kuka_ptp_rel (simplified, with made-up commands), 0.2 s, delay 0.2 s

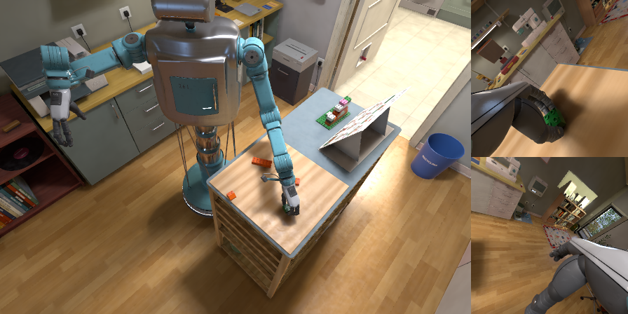R joints 78 55 -36 109 67 -105 38, 476 -318 442, 0 0 -100, 100 0 0, 96, tips 15 -12 123, 21 106 124, 4 106 125. L joints 15 18 7 85 1 -66 26, 494 432 23, 0 0 -100, -84 -54 0, 29, tips 15 -21 125, 24 -65 125, 7 -65 125. Torso joints 432. Base. Camera 1047 257 1099, -60 -5 -80, -8 100 -1

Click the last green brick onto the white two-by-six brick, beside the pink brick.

R: PTP_REL {A1 0.01, A2 0.02, A3 0.02, A4 0.07, A5 0.02, A6 -0.03, A7 0.05}
L: PTP_REL {A1 -1.02, A2 1.12, A3 1.20, A4 5.47, A5 1.51, A6 -4.68, A7 -0.77}
L: GRIP(12.7)
L: SET_thumb({thumb_x 0.0, thumb_y -1.7, thumb_z 0.2})
L: SET_index({index_x 0.0, index_y 1.1, index_z -0.1})
L: SET_middle({middle_x -0.2, middle_y 1.2, middle_z -0.1})
